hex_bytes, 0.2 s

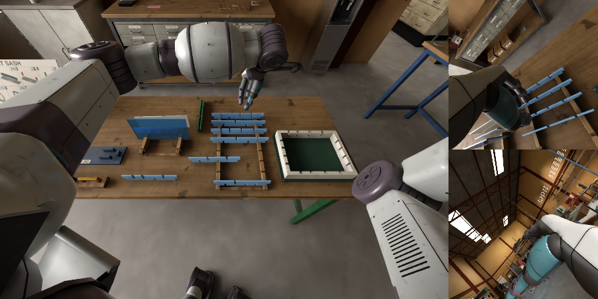R 645 -147 73, 89 -15 43, 37 -30 -88, 119, tips 21 -14 152, 30 130 154, 6 130 155. L 89 453 553, -20 95 -23, 15 -20 -97, 23, tips 22 -36 153, 34 -79 155, 9 -80 154. Base. Head 24 55. Camera 1427, 0 82 57, 100 0 0

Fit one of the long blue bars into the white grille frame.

8008008008008008000008008008008008008008008008008357889AB8CE66384ACF1800800800800800800800800800800800800800800
